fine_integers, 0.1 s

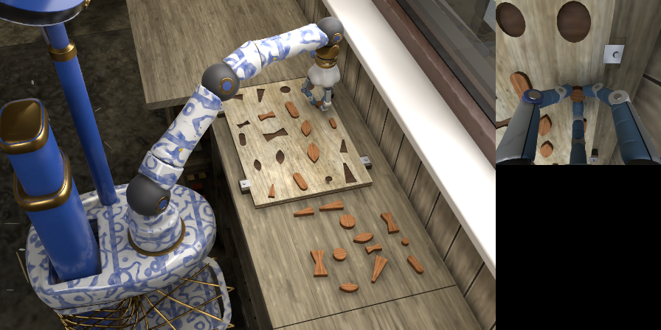R 600 222 832, 0 0 -100, 87 -49 0, 19, tips 0 -19 146, 14 8 146, -16 9 146. Base. Camera 90 -921 1943, 16 64 -75, 97 -25 0
60020,22165,83205,-27120,-15776,-2,1904,0,-1868,14557,1413,770,14588,-1560,853,14572,0,0,0

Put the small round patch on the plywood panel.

60025,22182,83171,-27123,-15766,16,684,0,-1569,14457,1109,571,14485,-1260,652,14470,19,-1,-4
